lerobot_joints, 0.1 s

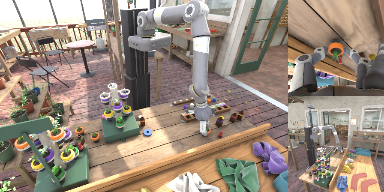R joints -2 75 -15 87 -87 -26 -11, 682 -53 834, 28 13 -95, -43 90 0, 47, tips 0 -36 176, 30 125 157, 0 34 179, -30 125 157. Torso joints 995. Base. Camera 965 -741 1520, -66 51 -55, 62 78 -2
{"j1.pos": -2.4, "j2.pos": 74.9, "j3.pos": -15.2, "j4.pos": 86.9, "j5.pos": -87.3, "j6.pos": -25.7, "j7.pos": -10.7, "grip.pos": 31, "thumb_x.pos": 0.0, "thumb_y.pos": -36.4, "thumb_z.pos": 176.0, "index_x.pos": 30.3, "index_y.pos": 124.7, "index_z.pos": 156.6, "middle_x.pos": 0.0, "middle_y.pos": 34.3, "middle_z.pos": 178.6, "ring_x.pos": -30.3, "ring_y.pos": 124.8, "ring_z.pos": 156.8, "t1.pos": 995.1, "forward.pos": 0.0, "left.pos": 0.0, "turn_left.pos": 0.0}

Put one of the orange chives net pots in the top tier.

{"j1.pos": -2.4, "j2.pos": 74.7, "j3.pos": -15.2, "j4.pos": 87.0, "j5.pos": -87.4, "j6.pos": -25.7, "j7.pos": -10.7, "grip.pos": 21, "thumb_x.pos": 0.0, "thumb_y.pos": -31.6, "thumb_z.pos": 174.5, "index_x.pos": 30.3, "index_y.pos": 120.7, "index_z.pos": 160.1, "middle_x.pos": 0.0, "middle_y.pos": 24.4, "middle_z.pos": 175.5, "ring_x.pos": -30.3, "ring_y.pos": 120.3, "ring_z.pos": 160.8, "t1.pos": 995.1, "forward.pos": 0.0, "left.pos": 0.0, "turn_left.pos": 0.0}
